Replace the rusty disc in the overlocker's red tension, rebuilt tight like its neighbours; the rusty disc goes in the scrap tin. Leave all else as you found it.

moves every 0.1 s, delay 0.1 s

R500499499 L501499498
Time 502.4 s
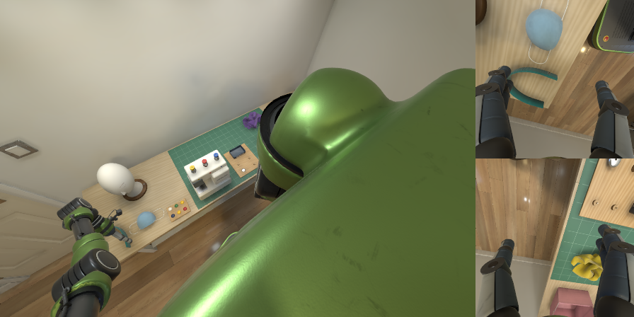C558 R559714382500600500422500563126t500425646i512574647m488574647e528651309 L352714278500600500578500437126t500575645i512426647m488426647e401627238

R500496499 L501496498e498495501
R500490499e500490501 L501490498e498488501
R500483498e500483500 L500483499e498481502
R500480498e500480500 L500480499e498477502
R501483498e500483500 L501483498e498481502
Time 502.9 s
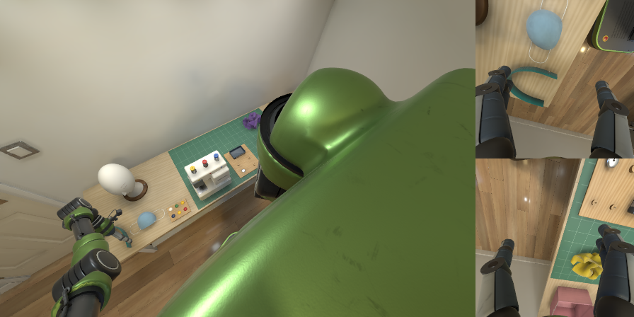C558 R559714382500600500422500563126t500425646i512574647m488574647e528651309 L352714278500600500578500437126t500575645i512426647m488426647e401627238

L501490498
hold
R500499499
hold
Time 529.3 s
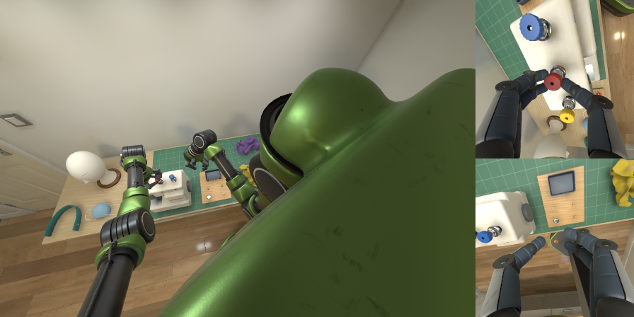C558 R447683350500600500599500512028t500477646i512522647m488522647e517655289 L388697339501597525495525403017t500517645i512482646m488483646e423618265

L503498501500430499500
L503498501500430499500
L502498502501430499500
L502498502501431499500
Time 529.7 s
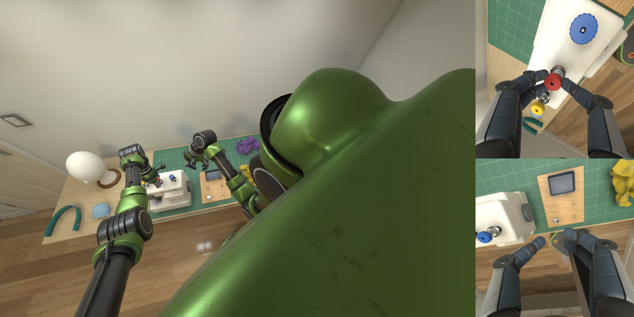C558 R447683350500600500599500512028t500477646i512522647m488522647e517655289 L389697339482597517567525430017t500517645i512482646m488483646e422617265

L501498502501431499500
L500498502501430499500
L499498503501430499500
L499498502502430500500
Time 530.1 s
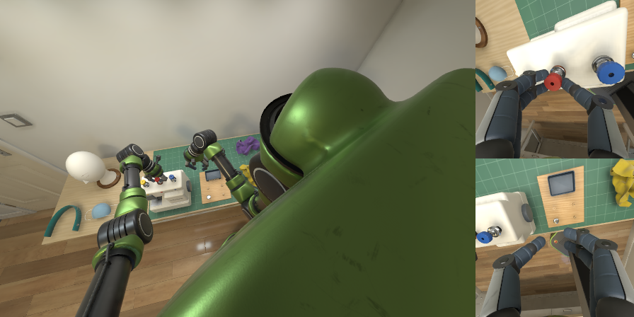C558 R447683350500600500599500512028t500477646i512522647m488522647e517655289 L389697339476597496596525511017t500517645i512483646m488483646e422620263

L498498502502430500500
L498498501502430500500
L497498501501430500500
L497498500501431500500
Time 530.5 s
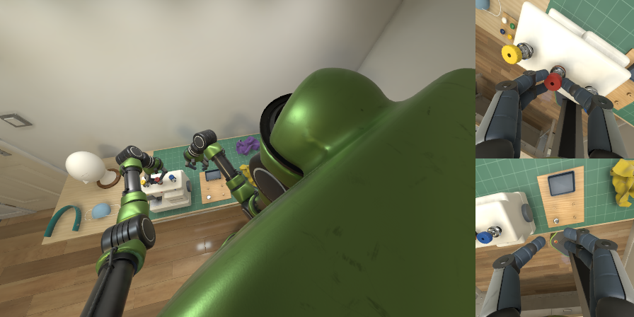C558 R447683350500600500599500512028t500477646i512522647m488522647e517655288 L389696339484597481565525572017t500517645i512483646m488483646e423624259

L497498500501434500500
L497498499501453501500
L499498499501475501500
hold
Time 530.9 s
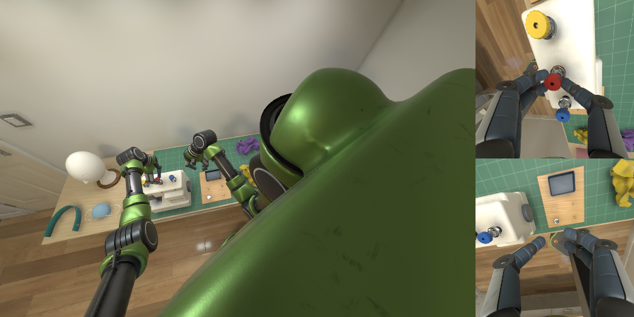C558 R447683350500600500599500512028t500477646i512522647m488522647e517655288 L389696340500597476502524597017t500517645i512483646m488483646e425625258

hold
hold
hold
L499498498t500489496i500509497m500508497
L499498498500502501500t500501500i500501500m500501500
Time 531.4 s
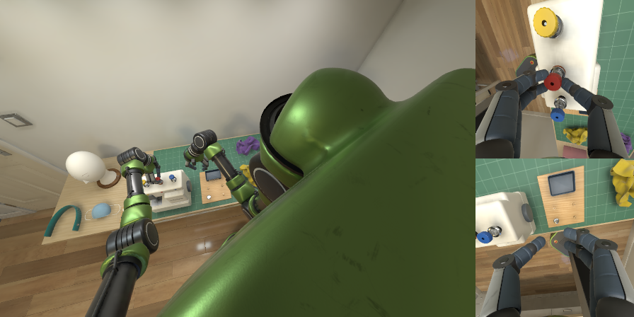C558 R447683350500600500599500512028t500477646i512522647m488522647e517655289 L389696340500597476501524597018t500517645i512482646m488483646e425626258

Lt500502500i500499500m500499500
L500498498500506500500t500502500i500497500m500497500
L501498498500524500500t500503500i500496500m500496500
L502499497500545500500t500504500i500495500m500495500
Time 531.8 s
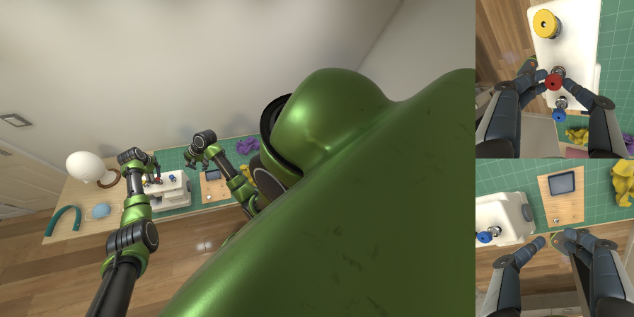C558 R447683350500600500599500512028t500477646i512522647m488522647e517655289 L388696340495597476516525596025t500521645i512479647m488480646e425625259

L502499497500561500500t500505500m500495500
L503499496500567500500
L503499496501569500500
L502499496501569500500
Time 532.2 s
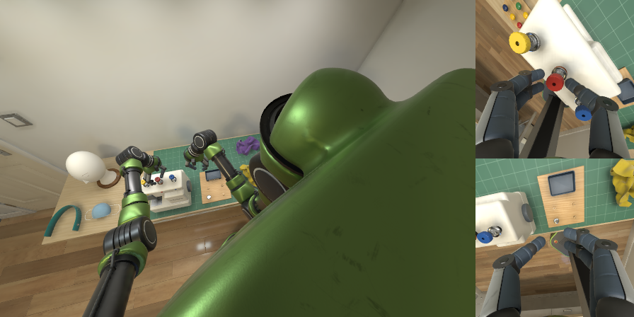C558 R447683350500600500599500512028t500477646i512522647m488522647e517655289 L389696339479597486579525556033t500526645i512476647m488476646e424624260

L501499497500569500500
L501499496500569500500
L501499496499569499500
L500499496499569499500
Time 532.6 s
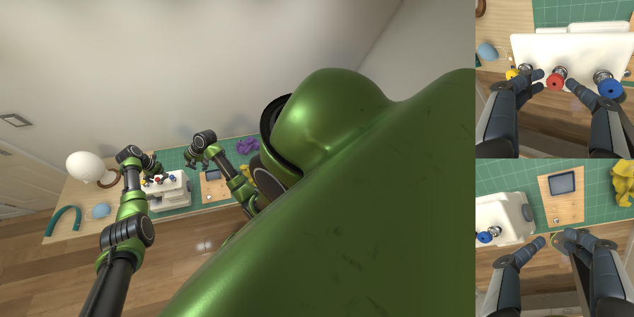C558 R447683350500600500599500512028t500477646i512522647m488522647e517655289 L389696339475597505595525481033t500526645i512476647m488476646e422620262

L500498496499569500500
L500499496500569500500
L499499496500569500500
L499499497500569500500
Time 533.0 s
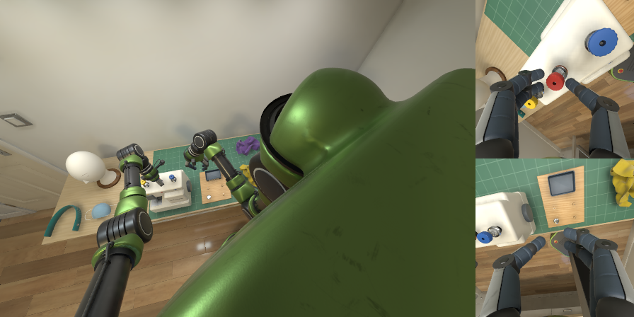C558 R447683350500600500599500512028t500477646i512522647m488522647e517655289 L388696339485597520559525423033t500526645i512476647m488476646e422618264

L499499497499569500500
L499499498499570500500
L498499498499570501500
L498498498500569501500
